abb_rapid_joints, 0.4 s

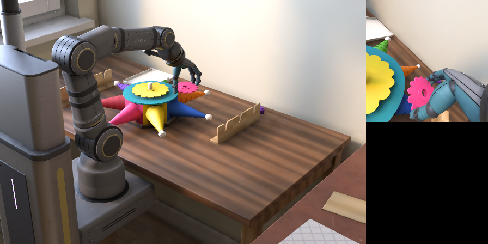R joints 2 -20 2 123 -6 40 10, 421 2 124, 1 0 -100, 99 -12 1, 69, tips 13 1 104, 20 82 105, 5 82 105. Torso joints 308. Base. Camera -812 -1034 844, 68 57 -46, 65 -76 1
MoveAbsJ [2.4,-19.9,2.4,122.5,-5.7,40.4,10.3], vmax, fine, tool0;
g_MoveTo 69.0;
Set_thumb [12.7,0.8,104.1];
Set_index [20.3,82.3,105.2];
Set_middle [5.2,82.5,105.4];
Set_torso [307.7];
Set_base [0.0,0.0,0.0];

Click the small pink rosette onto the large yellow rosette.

MoveAbsJ [-1.7,-24.0,16.1,122.2,-6.8,46.0,22.7], vmax, fine, tool0;
g_MoveTo 54.2;
Set_thumb [11.7,11.8,105.1];
Set_index [19.9,76.5,106.1];
Set_middle [5.2,77.9,105.6];
Set_base [0.0,-0.2,0.0];
